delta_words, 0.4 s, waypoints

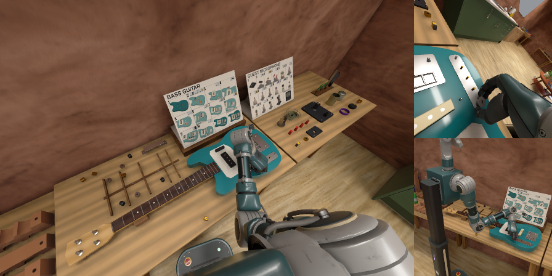R 238 697 346, -1 100 0, 89 1 -45, 25, tips 15 25 124, 24 66 125, 6 66 124, -10 43 56, -22 42 51. Base. Head -17 53. Camera 769, 0 80 60, 100 0 0

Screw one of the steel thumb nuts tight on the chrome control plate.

R right 1 ccw 33 open 2t500500500i500502500m500501500r500499502l501499501 B500500500 E499500
